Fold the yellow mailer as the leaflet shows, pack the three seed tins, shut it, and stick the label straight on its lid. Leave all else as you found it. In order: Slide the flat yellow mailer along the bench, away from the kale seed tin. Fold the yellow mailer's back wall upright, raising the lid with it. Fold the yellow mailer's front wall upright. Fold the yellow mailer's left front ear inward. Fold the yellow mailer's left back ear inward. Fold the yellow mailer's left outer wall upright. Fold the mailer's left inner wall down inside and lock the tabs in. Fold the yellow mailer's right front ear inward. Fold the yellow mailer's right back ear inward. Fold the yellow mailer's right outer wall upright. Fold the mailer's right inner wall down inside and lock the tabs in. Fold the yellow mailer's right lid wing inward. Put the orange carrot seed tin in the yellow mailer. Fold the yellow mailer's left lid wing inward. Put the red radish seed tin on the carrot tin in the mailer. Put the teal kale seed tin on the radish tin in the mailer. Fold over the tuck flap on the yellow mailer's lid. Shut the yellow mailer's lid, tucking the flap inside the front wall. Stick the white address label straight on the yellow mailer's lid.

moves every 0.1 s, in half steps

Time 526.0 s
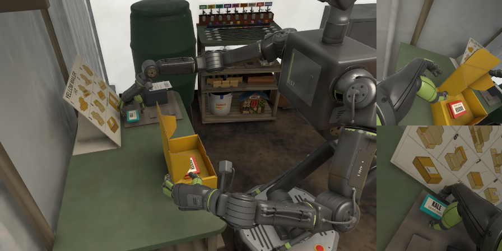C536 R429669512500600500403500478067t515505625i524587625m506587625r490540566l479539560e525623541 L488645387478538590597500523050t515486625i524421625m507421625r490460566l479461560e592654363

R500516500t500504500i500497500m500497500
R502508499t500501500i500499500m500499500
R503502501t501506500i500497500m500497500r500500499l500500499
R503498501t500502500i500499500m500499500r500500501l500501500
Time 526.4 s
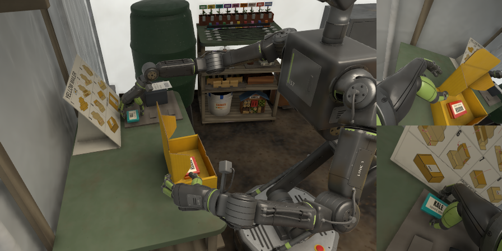C536 R429671512500600500403500478060t515509625i524584625m506584625r490540565l479539559e525623541 L488645387478538590597500523050t515486625i524421625m507421625r490460566l479461560e592654363

Rt500506500i500496500m500497500r500501500
Rt500499500i500501500m500501500r500500501l500500501
Rt500504500i500495500m500495500
Rt500504500i500495500m500495500
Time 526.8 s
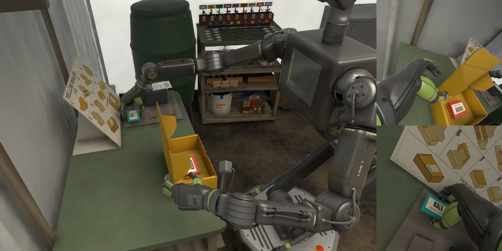C536 R429671512500600500403500478054t515512625i524581625m506581625r490540566l478539560e525624541 L488645387478538590597500523050t515486625i524421625m507421625r490460566l479461560e592654363

Rm500495500
Rt500501500i500499500m500499500
Rt501509499i499496500m500497499r500500498l501500498
Rt501518497i499492499m500493498r500500497l501500497
Rt501523496i499490498m500490497r500500497
Rm500490498r500500497l501500497
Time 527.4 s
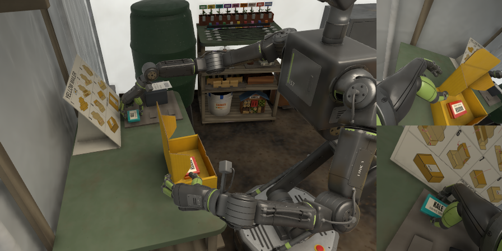C536 R429671512500600500402500478050t515514624i524579625m506580625r490540564l479539557e525624541 L488645387478538590597500523050t515486625i524421625m507421625r490460566l479461560e592654363

Rt501522496i499487498m500488497r500500497
Ri499488499r500500497l501500498
Rm499488498r500500497l500500498
R503492501
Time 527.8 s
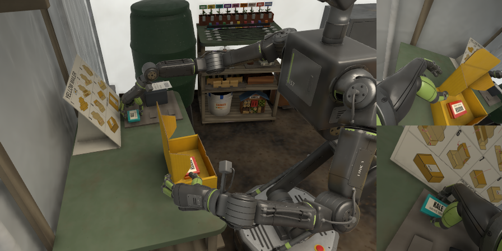C536 R429671512500600500403500478050t515514624i524579625m506579625r490540560l479539555e525624541 L488645387478538590597500523050t515486625i524421625m507421625r490460566l479461560e592654363

R503468501r500501497l500500498
R508442497e496476515
R534434482499500503500
R564442466499500506500m500489497r500501499l500501499
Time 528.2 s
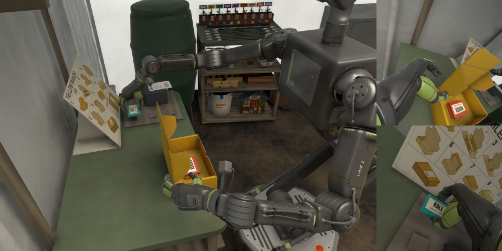C536 R432662510499600500402499478050t515514624i524579625m506579625r490540558l479539553e526621545 L488645387478538590597500523050t515486625i524421625m507421625r490460566l479461560e592654363

R585464454497500507500
R593480448498500508500
R598488444498498508500r499501499l500501499
R598490444497498507500
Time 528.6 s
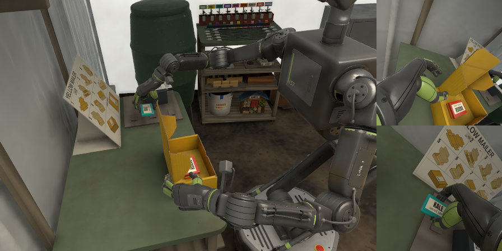C536 R451656499492600499403492477050t515514624i524579625m506579625r490541557l478540552e534625556 L488645387478538590597500523050t515486625i524421625m507421625r490460566l479461560e592654363

R599490446497500507500
R599490446497500507500r500502499l500501499
R598490444497498507500
R598490444497498507500
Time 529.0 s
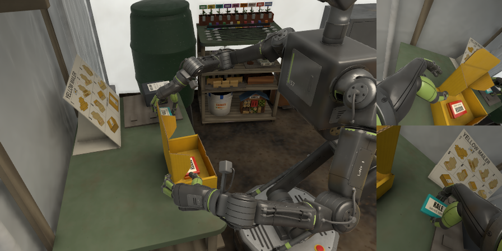C536 R472654488486599497404486477050t515514624i524579625m506579625r490543556l478542551e539629560 L488645387478538590597500523050t515486625i524421625m507421625r490460566l479461560e592654363

R598490444497498507500e502516489
R594490442499500506500e494518480
R587492432499500506500
R572494421499500506500
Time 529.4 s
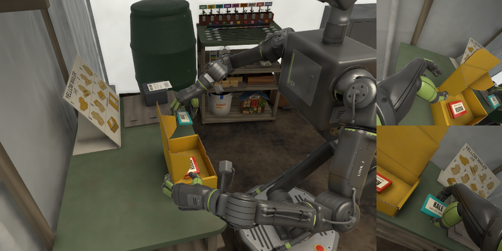C536 R492652475481598495405480477050t515514624i524579625m506579625r490543556l478542550e538634555 L488645387478538590597500523050t515486625i524421625m507421625r490460566l479461560e592654363

R553496408
R536496397
R526498394
R521498393501498497500e473504387
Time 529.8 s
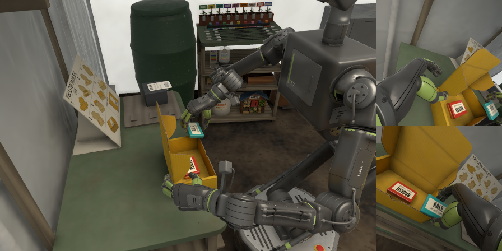C536 R500652453480598495405479477050t515514624i524579625m506579625r490543556l478542550e532640532 L488645387478538590597500523050t515486625i524421625m507421625r490460566l479461560e592654363

R499502396504498488500e475492391
R476510402504500478500e482484396
R463530419505500475500
R460548438505500475500
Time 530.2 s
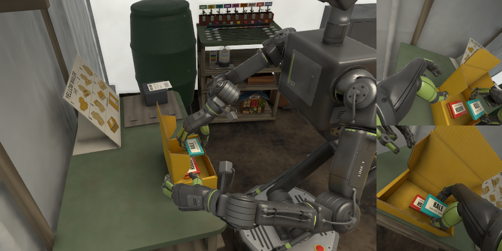C536 R497656432493600499403493476050t515514624i524579625m506579625r490543556l478542550e528638510 L488645386478537590597500523050t515486625i524421625m507421625r490460566l479461560e592654363

R473558468501500484500
R490554492
R499542506
R502526506
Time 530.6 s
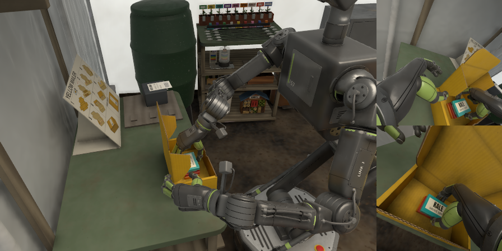C536 R494667427500600500403500476050t515514624i524579625m506579625r490543556l478542550e530640507 L488645387478538590597500523050t515486625i524421625m507421625r490460566l479461560e592654363

R499512503
R499504503
hold
hold
R501502502t501517498i500492499m500492499 Lt500494500i500506500m500506500
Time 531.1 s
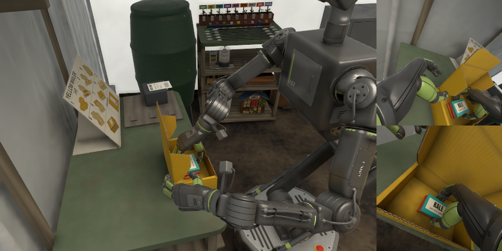C536 R494668427500600500403500476050t515514624i524578625m506578625r490543556l478542550e530641507 L488645387478537590597500523050t515486625i524421625m507421625r490460566l479461560e592654363

R502498503t500506500i500497500m500497500 Lt500488500i500512500m500512500
R504484502499500503500t500499500i500501500m500501500 Lt500496500i500502500m500502500
R508466504497500507500t500497500i500503500m500503500 L505496504498500501500t501485497i499507499m499507498r500500498l500500498
R517438510495498513500t500496500i500505500m500505500 L523486508490500500500t500497499i500502500m499503499r500500499l500501500
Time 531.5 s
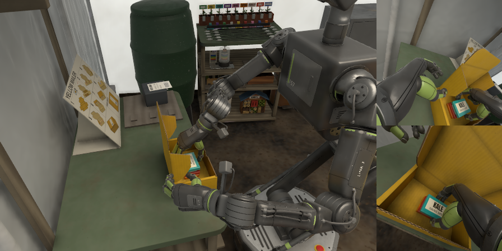C536 R495665427497600499403497476054t515511624i524580626m506580625r490543556l478542550e530640507 L488645387478538590597500523033t515476624i524428625m506428625r490460566l479461559e593654363

R526422521490494517500t500492500i500509500m500509500r500498504l500498504e487484526 L545474515481502501500t501485497i499509499m500509498r500500498l500500499
R535438544484486511500t500494500i500507500m500507500r500499503l500499503 L565464523472504502500t499503501i500502500m500501501r500500501l500500501
R539466563479478505500r500498507l501498505 L577458530466504500500t500495499i500504499m500502500r499500500l500499500
R532484570476474500500t501500500r500499504l501499503 L580456532463504499500t499507502i501498501m500498502r500500501l500500501
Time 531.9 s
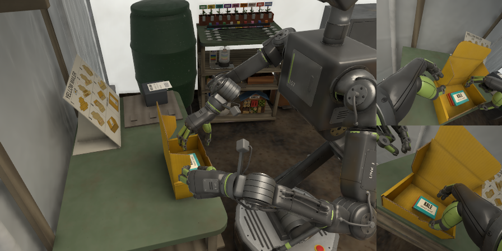C536 R501653435490599487406486468069t514505625i524588626m506589625r490542560l478540554e530641520 L501639390480555581598505521020t515469623i523434625m506434625r490460565l479461559e601652356

R521492568476474497500r500500504 L579456533462504502500m500499501
R507500563477474494500r500500502l500500502 L567454537464504501500
R499502559475474493500r500500502 L546450541463504499500
R490504556474476494500r500500502l500500502 L515446550462502497500
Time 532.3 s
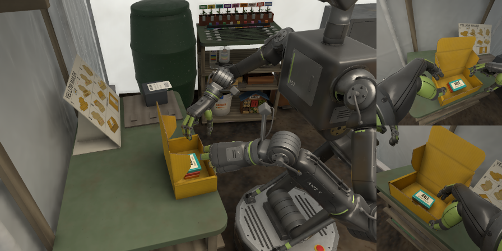C536 R504652448498595468414482453068t515505625i524588626m506589625r490541564l478539557e538642545 L515630398481575563598510517026t515474625i524433626m506433626r490460566l478461560e603644348

R483508556474476494500r500500502 L491442560463500496500
R478510556474474494500r500499501l501500502 L471438567463498496500e359444525
R478510556473476492500r500499501 L460438569463496496500e351432545
R478516552473478492500 L458436573463494496500e357418557
